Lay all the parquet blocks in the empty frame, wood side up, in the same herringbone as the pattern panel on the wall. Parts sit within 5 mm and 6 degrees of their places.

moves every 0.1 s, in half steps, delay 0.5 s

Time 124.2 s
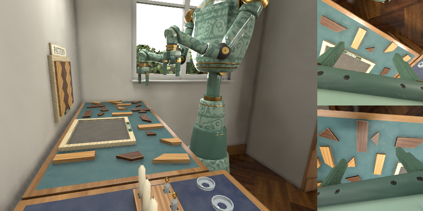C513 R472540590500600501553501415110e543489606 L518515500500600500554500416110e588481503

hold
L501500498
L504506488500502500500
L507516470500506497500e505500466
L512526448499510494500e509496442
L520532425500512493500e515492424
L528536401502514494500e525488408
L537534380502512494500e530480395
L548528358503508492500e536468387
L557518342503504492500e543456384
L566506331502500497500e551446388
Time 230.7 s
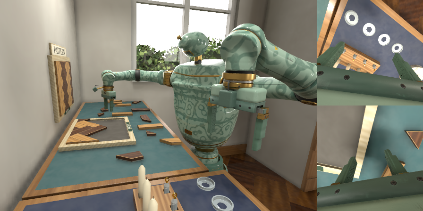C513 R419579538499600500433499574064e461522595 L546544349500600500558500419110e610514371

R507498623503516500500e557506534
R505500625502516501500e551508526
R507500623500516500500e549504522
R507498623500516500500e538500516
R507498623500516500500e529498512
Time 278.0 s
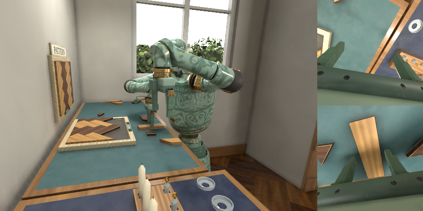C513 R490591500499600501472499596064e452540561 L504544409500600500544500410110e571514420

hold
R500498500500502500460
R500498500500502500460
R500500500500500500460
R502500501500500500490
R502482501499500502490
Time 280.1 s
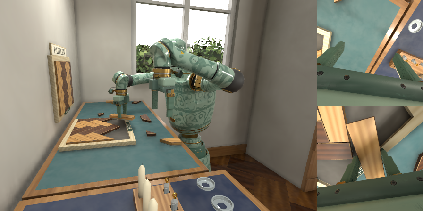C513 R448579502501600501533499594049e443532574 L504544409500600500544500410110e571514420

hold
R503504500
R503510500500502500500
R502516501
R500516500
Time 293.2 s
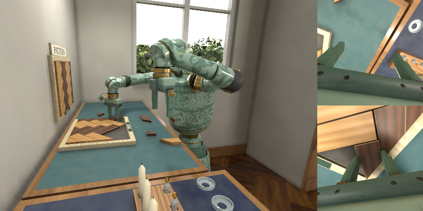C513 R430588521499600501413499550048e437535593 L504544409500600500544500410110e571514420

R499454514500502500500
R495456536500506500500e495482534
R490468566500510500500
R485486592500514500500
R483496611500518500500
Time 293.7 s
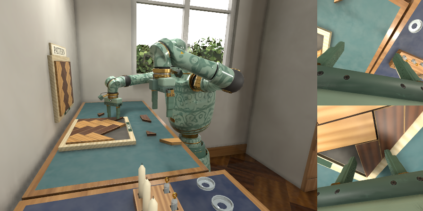C513 R430587521499600501413498550063e437534593 L504544409500600500544500410110e571514420

R481500624501520498500
R479500630501522498500
R481500631500522500500
R481500631500522500500
R481500631501522498500
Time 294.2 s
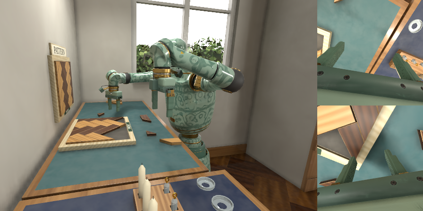C513 R427579537498600500418498557063e436530606 L504544409500600500544500410110e571514420

R479498630503522500500
R479498630503522500500
R481500631501522498500
R481500631500522500500
R479498630500520500500
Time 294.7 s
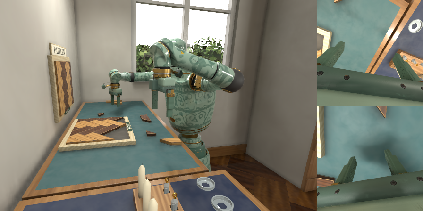C513 R422579571499600500431499573063e442530638 L504544409500600500544500410110e571514420

R479498630500520500500
R479500630500522500500
R480498628502522501500
R479500623502520501500
R481506617501520498500
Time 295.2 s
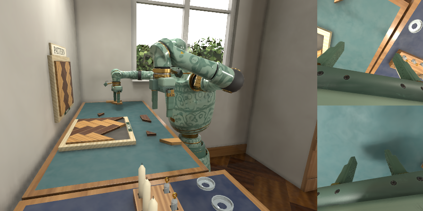C513 R417579603500600500446500584063e459526662 L504544409500600500544500410110e571514420

R484516601500518500500
R487524576502512501500
R491522548502508501500
R497512520
hold
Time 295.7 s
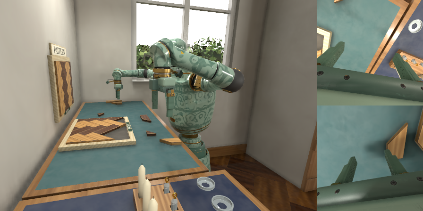C513 R411579637500600500463500593063e474523674 L504544409500600500544500410110e571514420

hold
R500498500
R500512500
R500534503502502501500
R502544504502504501500
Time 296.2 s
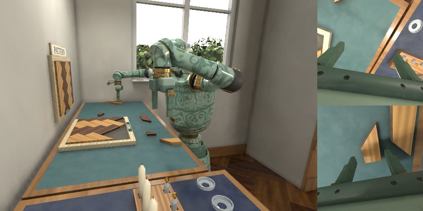C513 R408583655500600500473500596063e478522676 L504544409500600500544500410110e571514420

R502540504
R502526501
hold
hold
hold
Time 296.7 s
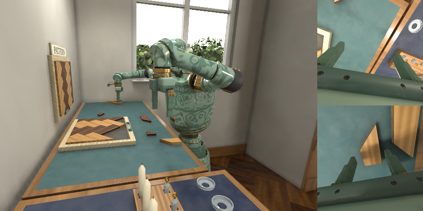C513 R409587655500600501473499596063e478522676 L504544409500600500544500410110e571514420

R500500500500500500460
R500500500500500500460
R500500500500500500460
R500498500500500500490
R503482500500500500490
R503452500500500500490
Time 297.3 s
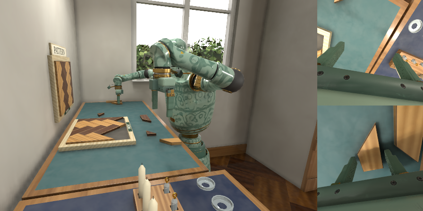C513 R409593656499600501475499597063e477523676 L504544409500600500544500410110e571514420

R504434488500494500500
R508434466500484500500
R516452439500470500500
R524478413501458498500
R528496393501450498500
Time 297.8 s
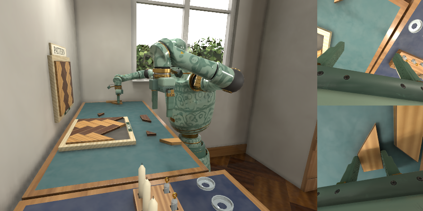C513 R409592656500600501475499597048e477523676 L504544409500600500544500410110e571514420

R530502382498444499500
R531500377498442499500
R530500375498440499500
R531500373500440500500e438516453
R531500373500442500500e434508445
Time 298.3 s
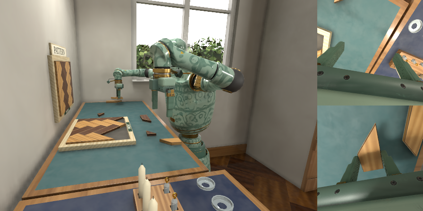C513 R412578643499600501455498590048e477522676 L504544409500600500544500410110e571514420

R532498376498442499500e433510436
R532500376498440499500
R530500375498440499500
R530498375498442499500
R532500376498442499500
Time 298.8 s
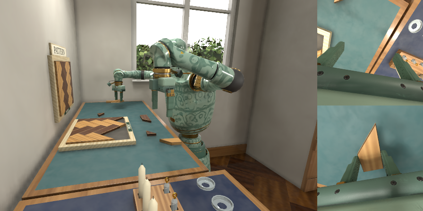C513 R420579610499600501415499553048e464526667 L504544409500600500544500410110e571514420

R532500376500442500500
R532500376500442500500
R530498375497442500500
R530498375497440500500
R532498376498440499500
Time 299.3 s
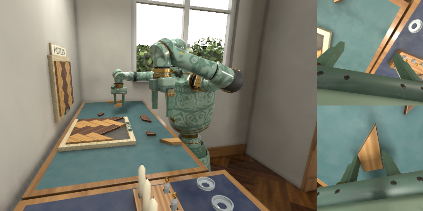C513 R428579576500600501400500501048e446529646 L504544409500600500544500410110e571514420

R529500379498444499500
R527500385497448500500
R524506403497454500500
R517518425497464500500
R511522453497478500500
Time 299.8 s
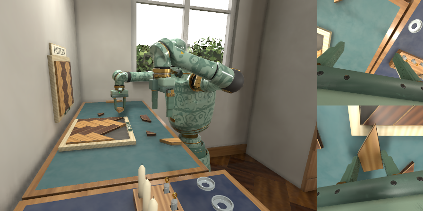C513 R436579543499600502415500448048e436528614 L504544409500600500544500410110e571514420

R505514481e506516482
R500502497
R499498502500500500500
hold
hold
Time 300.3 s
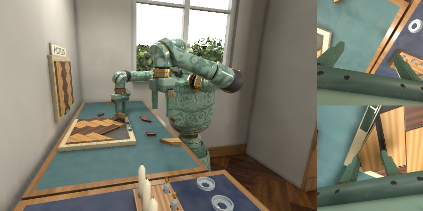C513 R443581515499600501446501416048e438525587 L504544409500600500544500410110e571514420

R499506502
R499514502
R500518503
R499516502
R496510499
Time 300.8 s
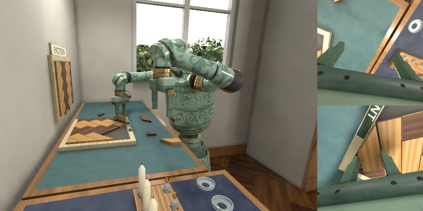C513 R443582512499600501450500414048e439527584 L504544409500600500544500410110e571514420

R494502498
R497500498
hold
R500504500498500499500
R500510500
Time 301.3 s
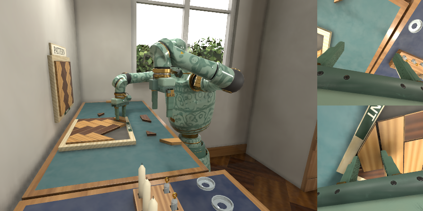C513 R443586512499600501450500414048e439529584 L504544409500600500544500410110e571514420

R500508500
R502504501
R503502500
hold
hold
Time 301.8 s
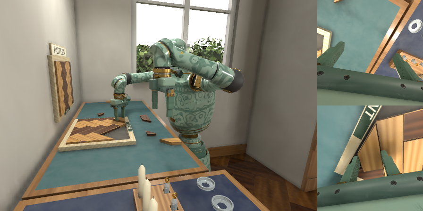C513 R442587512499600501449500414048e439529584 L504544409500600500544500410110e571514420

R500498500500500500510
hold
hold
hold
R502496501
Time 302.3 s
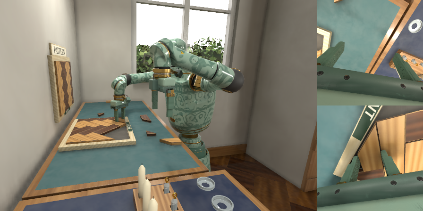C513 R442589512499600501449500414048e439531584 L504544409500600500544500410110e571514420

R502478501
R498458503500502500500
R483454519500514500500
R464460538500530500500
R442478559500546500500
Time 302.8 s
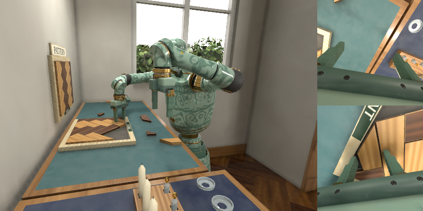C513 R442588512499600501449500414058e439531584 L504544409500600500544500410110e571514420

R427492573500558500500
R414498583501568498500e491512574
R408498588501574498500e496514575
R407500592500576500500
R407502592502574501500
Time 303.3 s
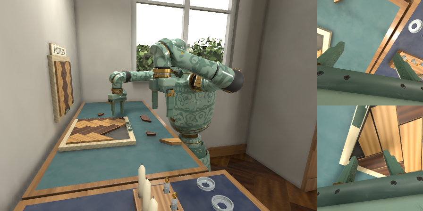C513 R438580516499600501440500420058e437525588 L504544409500600500544500410110e571514420

R410504588500570500500
R419512579500564500500
R436522564502552501500
R453526545502538501500
R475516523500520500500
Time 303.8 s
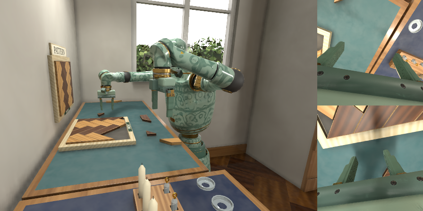C513 R415579538500600500404500471058e435527608 L504544409500600500544500410110e571514420

hold
hold
hold
hold
R503520502502502501490
